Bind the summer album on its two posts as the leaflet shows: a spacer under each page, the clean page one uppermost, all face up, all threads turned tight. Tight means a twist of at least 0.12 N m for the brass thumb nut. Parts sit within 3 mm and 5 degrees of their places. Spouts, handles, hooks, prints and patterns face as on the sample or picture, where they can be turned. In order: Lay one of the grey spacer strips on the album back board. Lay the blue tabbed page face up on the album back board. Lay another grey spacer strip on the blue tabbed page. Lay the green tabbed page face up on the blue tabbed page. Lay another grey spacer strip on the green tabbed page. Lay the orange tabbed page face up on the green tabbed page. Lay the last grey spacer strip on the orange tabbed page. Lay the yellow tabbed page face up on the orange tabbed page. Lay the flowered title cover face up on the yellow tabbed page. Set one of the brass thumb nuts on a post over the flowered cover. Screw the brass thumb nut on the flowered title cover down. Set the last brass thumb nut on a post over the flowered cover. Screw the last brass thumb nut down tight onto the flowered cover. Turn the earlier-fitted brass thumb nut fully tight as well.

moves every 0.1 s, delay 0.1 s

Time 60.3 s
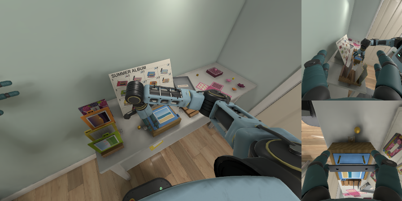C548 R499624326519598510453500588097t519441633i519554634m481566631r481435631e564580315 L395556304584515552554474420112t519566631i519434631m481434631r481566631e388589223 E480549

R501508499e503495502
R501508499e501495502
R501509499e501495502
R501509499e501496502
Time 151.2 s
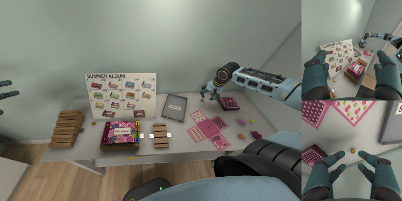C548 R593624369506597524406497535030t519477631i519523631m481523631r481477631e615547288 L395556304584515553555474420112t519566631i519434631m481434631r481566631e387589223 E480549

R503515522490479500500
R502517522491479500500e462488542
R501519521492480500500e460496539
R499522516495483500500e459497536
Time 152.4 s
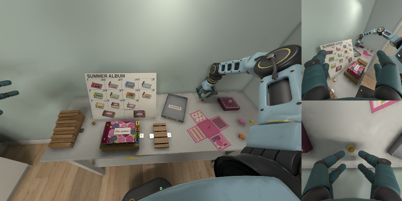C548 R595636381499600510400500496030t519477631i519523631m481523631r481477631e591540311 L395555304584515552554474420112t519566631i519434631m481434631r481566631e387589223 E480549

R500512499e499513501 L500512499e500512501
R500517498e499519501 L500518499e500518501
R500516499e499518500 L500517499e500518501
R500510499
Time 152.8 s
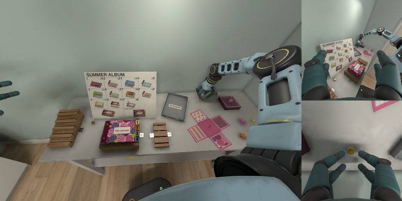C548 R595636381499600510400500496030t519477631i519523631m481523631r481477631e591540311 L395556304584515552554474420112t519566631i519434631m481434631r481566631e388589223 E480549

hold
L501500498
hold
hold
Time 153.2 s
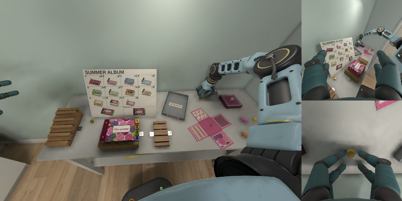C548 R595636381499600510400500496030t519477631i519523631m481523631r481477631e591540311 L395556304584515552554474420112t519566631i519434631m481434631r481566631e388589223 E480549

hold
Rt500505500i500496500m500495500r500505500
hold
R501500498t500506500i500496500m500495500r500505500
Rt500506500i500496500m500495500r500505500
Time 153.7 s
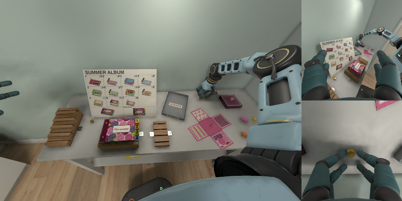C548 R595636381500600510400500496022t519481631i519519631m481519631r481482631e591540311 L395556304584515552554474420112t519566631i519434631m481434631r481566631e388589223 E480549

Ri500496500m500495500r500505500
Ri500496500
Rt500502499i500498499m500497499r500502499
Rt500506497i500493497m500494497r500506497
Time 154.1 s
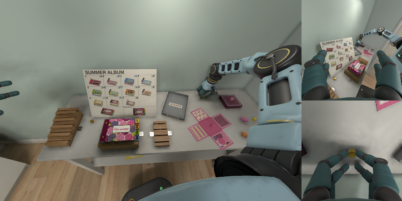C548 R595636381500600509400500496017t519484632i519517631m481514631r481486631e591540311 L395556304584515552554474420112t519566631i519434631m481434631r481566631e388589223 E480549

Ri500492497m500493497r500506497
Rt500506498r500506498
R500499499
hold
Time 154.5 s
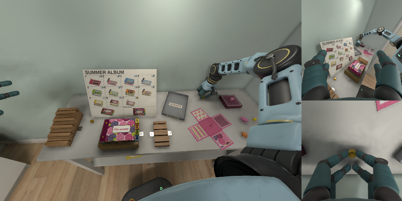C548 R595636381499600509400500496015t519486631i519517631m481508628r481493628e591540311 L395556304584515552554474420112t519566631i519434631m481434631r481566631e388589223 E480549

hold
R500489499
R500478498501498500500
R498470492502494499500
R495468483503488498500
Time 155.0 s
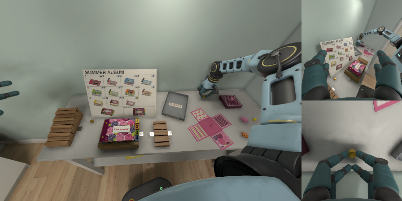C548 R595632381499599510400500495015t519486631i519517631m481508628r481493628e592538310 L395556303584515552554474420112t519566631i519434631m481434631r481566631e388589223 E480549

R492471473504480496500
R488473465505473495500e518464469
R486476460506468494500e517465465
R485476457507467494500e515466463
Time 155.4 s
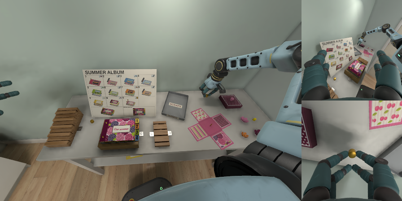C548 R591621371501599517406507466015t519486631i519517631m481508628r481493628e599523298 L395556304584515552554474420112t519566631i519434631m481434631r481566631e388589223 E480549

R486477457506467494500e513469462
R487479460506469495500e509473464
R490482466504474496500e506479470
R492486474503479496500
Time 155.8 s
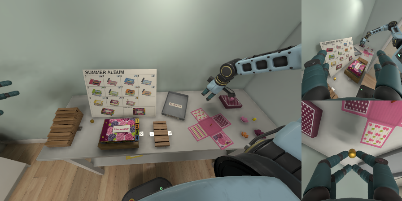C548 R586614358500597525425516436015t519486631i519517631m481508628r481493628e603513286 L395556304584515552554474420112t519566631i519434631m481434631r481566631e388589223 E480549

R495491484502487498500
R498496492
hold
R501500499499500500500
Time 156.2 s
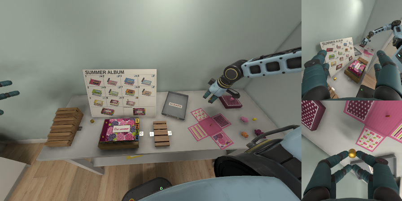C548 R585612354498596527433519428015t519486631i519517631m481508628r481493628e604511281 L395556304584515552554474420112t519566631i519434631m481434631r481566631e388589223 E480549

hold
hold
hold
Re511511496
Re522523491
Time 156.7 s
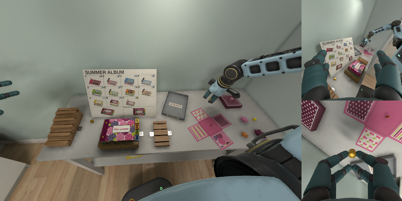C548 R585612354498597526433518428015t519486631i519517631m481508628r481493628e605512281 L395556304584515552554474420112t519566631i519434631m481434631r481566631e388589223 E480549

Re530534487
Re529539487
Re526541488
Rt500504499i500491497e522541490
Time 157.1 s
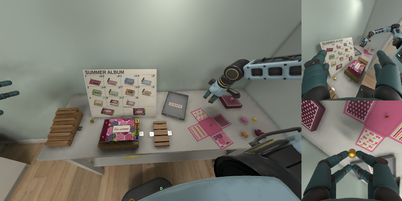C548 R585612354498596526433518428015t519486631i519517631m481508628r481493628e614524277 L395556304584515552554474420112t519566631i519434631m481434631r481566631e387589223 E480549

Re518539492
Re514535493
Re510531495
Re507528497
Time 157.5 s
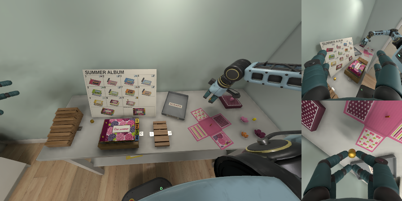C548 R585612354498596526433518428015t519485631i519516631m481508628r481493628e619534274 L395556304584515552554474420112t519566631i519434631m481434631r481566631e388589223 E480549

Re505523498
Re504521498
Re503519499
R496499497500499499500
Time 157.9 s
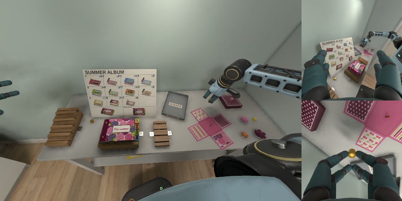C548 R585612354498596526433518428015t519485631i519516631m481508628r481493628e621542273 L395556304584515552554474420112t519566631i519434631m481434631r481566631e387589223 E480549

R485497493497495499500
R471496488495491499500
R455495483494487500500
R445494479494485500500
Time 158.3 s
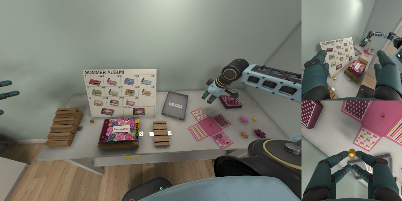C548 R579611351498597523438516423015t519485631i519516631m481508628r481493628e620547275 L395556304584515552554474420112t519566631i519434631m481434631r481566631e387589223 E480549

R439493476494483500500
R437493475494481500500
R436493475494478500500
R435494475495476501500
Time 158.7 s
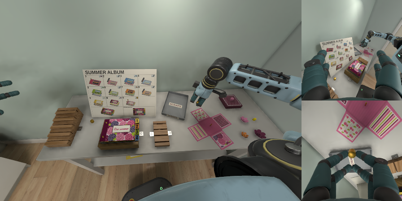C548 R558609344494599515456511411015t519485631i519516631m481508628r481493628e617553285 L395556304584515552554474420112t519566631i519434631m481434631r481566631e388589223 E480549

R435494476497475502500e476520536
R435495477498474502500
R435495478501473502500
R434495479502472502500
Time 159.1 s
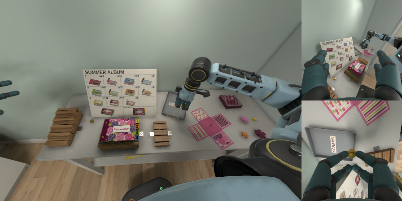C548 R538607337490599509480507402015t519485631i519516631m481508628r481493628e610558295 L395556304584515552554474420112t519566631i519434631m481434631r481566631e388589223 E480549

R434496479504472502500e457515536
R434497481504472502500e454513534
R434497482505472502500e449509532
R434497482504471502500
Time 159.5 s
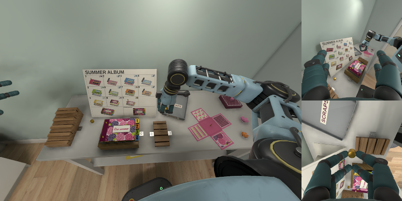C548 R512606329485599509518511402015t519485631i519516631m481508628r481493628e591565311 L395556304584515553555474420112t519566631i519434631m481434631r481566631e388589223 E480549

R434497483504471502500
R434498483503472502500
R434498483503473502500
R434497483502474501500
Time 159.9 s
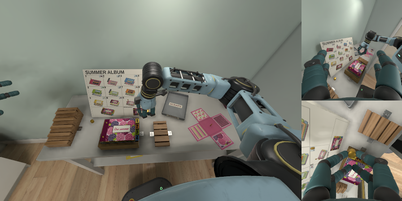C548 R488605324482598507550515415015t519485631i519516631m481508628r481493628e571567318 L395556304584515553555474420112t519566631i519434631m481434631r481566631e388589223 E480549

R434497483501475500500
R434498484500476499500
R436500485500477498500
R441503487499479497500
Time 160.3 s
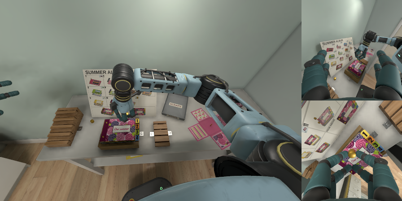C548 R465605318482598502573515434015t519485631i519516631m481508628r481493628e547566320 L395556304584515553554474420112t519566631i519434631m481434631r481566631e388589223 E480549

R452509490498481495500
R462514494497484493500
R473517498496486492500
R481516500496489492500
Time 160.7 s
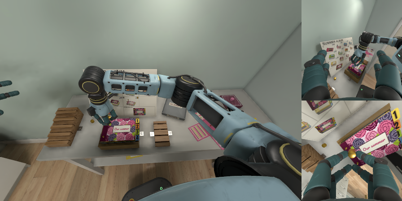C548 R448608315490599495587507452015t519485631i519516631m481508628r481493628e528564315 L396556304584515553554474420112t519566631i519434631m481434631r481566631e388589223 E480549

R490511500497493495500
hold
hold
hold
